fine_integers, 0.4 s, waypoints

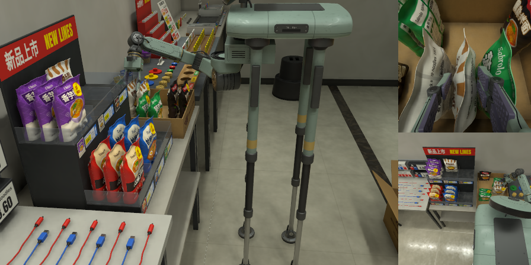R 689 -85 929, 0 59 -81, 100 1 0, 46. Base. Camera 122 1597 1568, 13 -88 -46, -99 -13 -3
68887,-8546,92914,-18534,-18683,-6057,4564,0,0,0

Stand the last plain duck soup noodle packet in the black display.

68922,-8538,92862,-18543,-18677,-6040,3865,-3,-4,-1
